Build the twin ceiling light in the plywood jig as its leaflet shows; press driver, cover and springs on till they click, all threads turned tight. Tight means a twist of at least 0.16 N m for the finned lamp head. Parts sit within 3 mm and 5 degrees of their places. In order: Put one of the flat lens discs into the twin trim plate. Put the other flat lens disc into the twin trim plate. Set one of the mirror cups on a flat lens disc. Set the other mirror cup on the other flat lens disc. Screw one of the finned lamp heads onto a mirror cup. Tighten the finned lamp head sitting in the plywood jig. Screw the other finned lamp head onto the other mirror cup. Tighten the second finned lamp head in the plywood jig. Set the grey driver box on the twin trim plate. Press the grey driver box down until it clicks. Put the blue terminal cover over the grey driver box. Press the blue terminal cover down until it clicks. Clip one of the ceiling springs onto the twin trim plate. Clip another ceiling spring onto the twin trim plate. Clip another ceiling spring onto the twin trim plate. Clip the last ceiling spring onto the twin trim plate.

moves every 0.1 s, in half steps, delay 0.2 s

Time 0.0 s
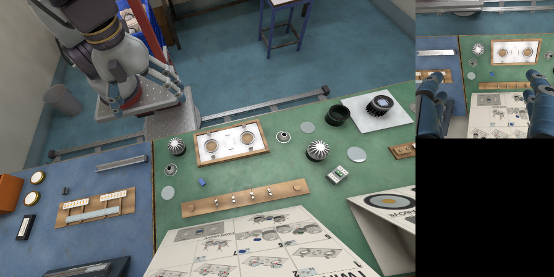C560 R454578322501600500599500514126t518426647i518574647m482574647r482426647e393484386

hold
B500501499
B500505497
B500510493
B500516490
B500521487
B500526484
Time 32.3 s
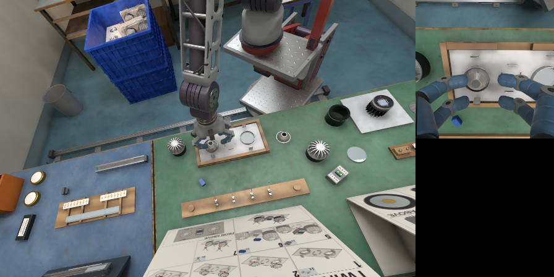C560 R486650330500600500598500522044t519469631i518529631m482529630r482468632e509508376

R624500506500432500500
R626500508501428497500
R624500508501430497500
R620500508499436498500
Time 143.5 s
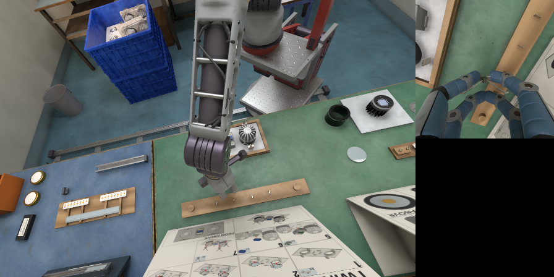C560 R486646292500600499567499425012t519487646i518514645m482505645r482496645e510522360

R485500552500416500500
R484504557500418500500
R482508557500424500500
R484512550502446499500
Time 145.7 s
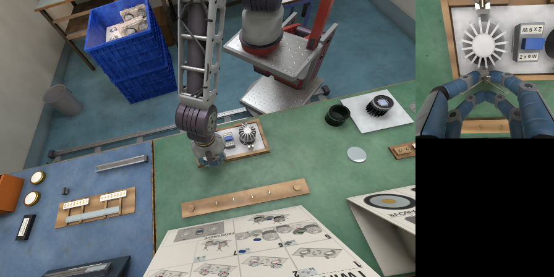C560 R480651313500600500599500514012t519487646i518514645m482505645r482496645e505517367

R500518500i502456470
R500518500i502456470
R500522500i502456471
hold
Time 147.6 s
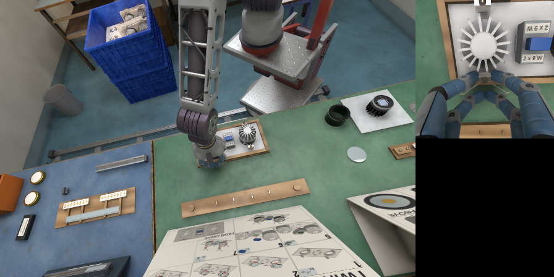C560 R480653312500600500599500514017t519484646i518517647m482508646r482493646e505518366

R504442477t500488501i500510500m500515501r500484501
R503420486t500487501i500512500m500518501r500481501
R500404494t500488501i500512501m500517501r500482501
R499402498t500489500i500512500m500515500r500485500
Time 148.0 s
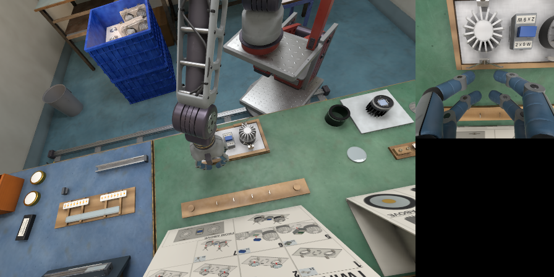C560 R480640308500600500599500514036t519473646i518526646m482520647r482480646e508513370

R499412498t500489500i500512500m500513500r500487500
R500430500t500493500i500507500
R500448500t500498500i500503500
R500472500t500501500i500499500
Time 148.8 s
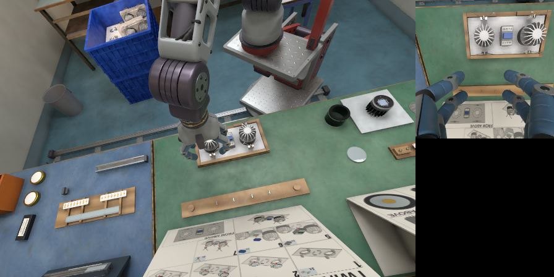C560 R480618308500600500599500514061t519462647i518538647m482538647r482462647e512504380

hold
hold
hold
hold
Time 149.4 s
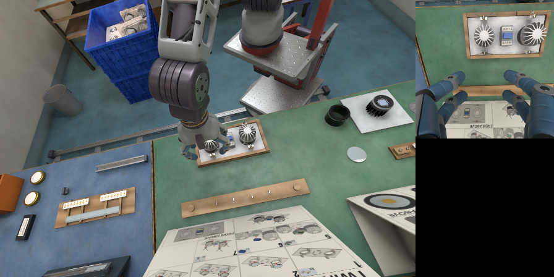C560 R480618308500600500599500514060t519462647i518538647m482538647r482462647e512504380

done
